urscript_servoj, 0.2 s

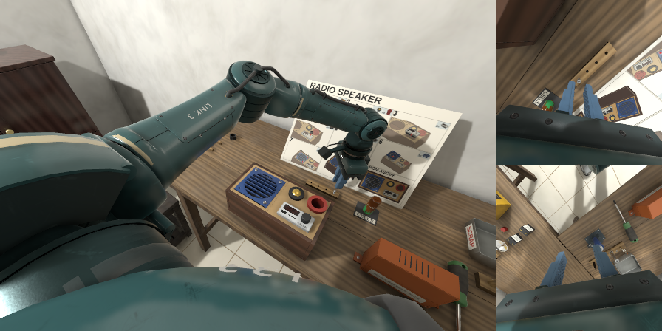R joints 118 90 -97 114 -81 108 -133, 334 -435 1063, 1 0 -100, 36 93 1, 49. L joints 92 8 -115 58 106 -70 -10, 567 58 866, 0 -1 -100, 84 54 0, 17. Torso joints 391. Base. Head 37 45. Camera 94 49 1321, 56 43 -71, 61 -80 0
servoj([2.0578, 1.5723, -1.7005, 1.9895, -1.4203, 1.8884, -2.3277]) # right
rq_move(142) # right
servoj([1.6130, 0.1392, -2.0131, 1.0199, 1.8488, -1.2201, -0.1764]) # left
rq_move(215) # left
set_torso([0.391])
set_base([0.000, 0.000, 0.0000])
set_head([0.6507, 0.7861])

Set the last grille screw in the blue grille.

servoj([1.6119, 0.1389, -2.0115, 1.0156, 1.8514, -1.2260, -0.1846]) # left
set_base([0.000, 0.000, 0.0001])
